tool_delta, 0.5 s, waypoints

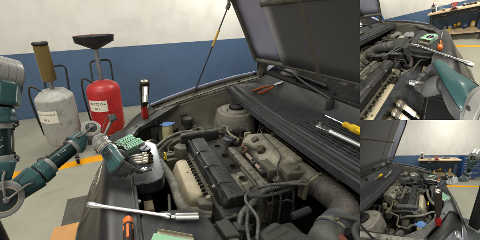R -172 502 702, 71 68 17, 23 0 -97, 0, tips 16 37 124, 17 57 126, 6 45 63, -10 41 57, -22 42 51. Camera 1404, -2 41 91, 100 4 0

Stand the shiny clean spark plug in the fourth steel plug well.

R534500484500501500500t500506498i500495498m500499503r500501502l501499502
